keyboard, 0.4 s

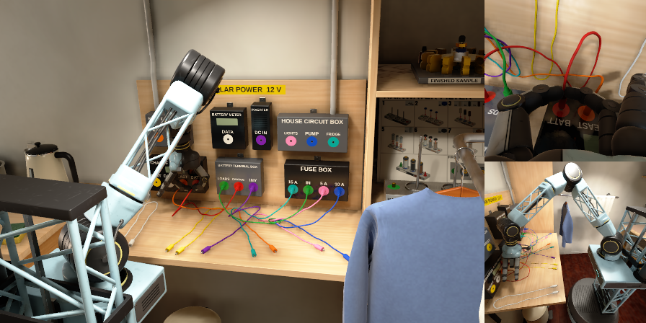R -230 735 1670, 9 99 13, -99 7 15, 0, tips 0 -15 157, 30 119 162, 0 8 160, -30 119 162. Base. Camera 836, -2 35 94, 100 5 0

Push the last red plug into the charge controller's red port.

> d1 w6
